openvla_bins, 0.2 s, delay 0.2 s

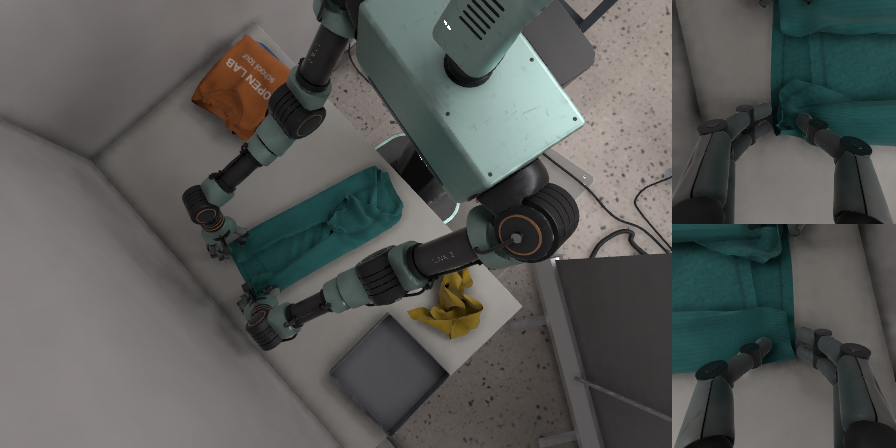R -284 67 1300, 12 48 87, -87 47 -14, 27, tips 0 -23 145, 12 21 147, -12 22 147. L -212 190 1288, -23 -21 95, 87 -47 11, 27, tips 0 23 146, 12 -22 147, -12 -21 147. Base. Camera 1322, 0 -10 -99

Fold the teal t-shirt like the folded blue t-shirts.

128 128 128 128 128 128 58 128 128 128 128 128 128 128 128 128 128 128 129 128 128 128 56 128 128 128 128 128 128 128 128 128 128 128 128
